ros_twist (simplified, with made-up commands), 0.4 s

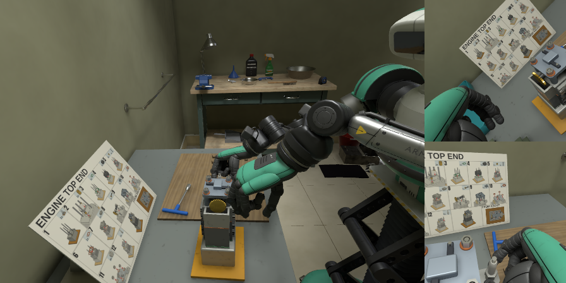R 582 14 202, 27 38 -88, 81 -59 -1, 5, tips 15 33 124, 19 63 125, 6 44 71, -9 40 63, -21 40 57. L 508 247 314, -2 0 -100, -99 17 2, 24, tips 15 -28 124, 24 -66 125, 6 -67 125, -10 -40 66, -21 -39 59. Base. Camera 562 617 646, 6 -89 -44, -100 -5 -4

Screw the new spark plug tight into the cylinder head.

right_twist: {linear: {x: 0.005, y: 0.000, z: -0.001}, angular: {x: 0.00, y: 0.01, z: 1.61}}
right_gripper: {position: 0.010}
right_thumb: {thumb_x: -0.001, thumb_y: -0.011, thumb_z: 0.000}
right_index: {index_x: 0.000, index_y: 0.006, index_z: 0.001}
right_middle: {middle_x: 0.000, middle_y: 0.000, middle_z: 0.000}
right_ring: {ring_x: 0.000, ring_y: 0.000, ring_z: 0.002}
right_little: {little_x: 0.000, little_y: 0.000, little_z: 0.000}
left_twist: {linear: {x: 0.000, y: 0.000, z: 0.000}, angular: {x: 0.00, y: 0.00, z: 0.00}}
left_gripper: {position: 0.024}
left_thumb: {thumb_x: 0.000, thumb_y: 0.000, thumb_z: 0.000}
left_index: {index_x: 0.000, index_y: 0.000, index_z: 0.000}
left_middle: {middle_x: 0.000, middle_y: 0.000, middle_z: 0.000}
left_ring: {ring_x: 0.000, ring_y: 0.000, ring_z: 0.000}
left_little: {little_x: 0.000, little_y: 0.000, little_z: 0.000}
cmd_vel: {linear: {x: 0.000, y: 0.000}, angular: {z: 0.000}}
